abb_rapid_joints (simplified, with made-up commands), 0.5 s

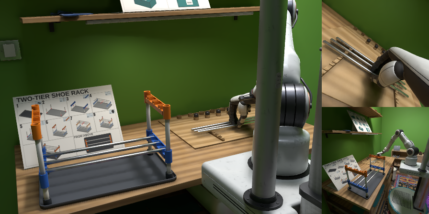R joints 36 42 101 91 30 -134, 676 -305 35, 17 0 -98, 98 0 17, 6, tips 21 52 176, 33 80 178, 8 80 176, -14 57 88, -30 57 79. Torso joints 544. Base. Camera -599 631 602, 88 -37 -29, -40 -92 -4
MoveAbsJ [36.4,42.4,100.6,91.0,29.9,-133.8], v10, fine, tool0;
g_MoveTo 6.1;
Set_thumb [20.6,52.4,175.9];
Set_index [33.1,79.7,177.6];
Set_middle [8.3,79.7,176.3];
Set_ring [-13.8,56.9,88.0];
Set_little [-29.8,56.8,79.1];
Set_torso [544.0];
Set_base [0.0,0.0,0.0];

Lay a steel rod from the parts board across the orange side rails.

MoveAbsJ [36.4,38.8,101.3,84.6,29.6,-126.4], v80, fine, tool0;
g_MoveTo 0.0;
Set_thumb [23.7,75.6,167.4];
Set_index [31.0,68.7,173.5];
Set_middle [7.8,70.5,172.3];
Set_ring [-14.7,58.6,80.3];
Set_little [-30.3,58.9,73.1];
Set_base [0.1,0.1,0.0];
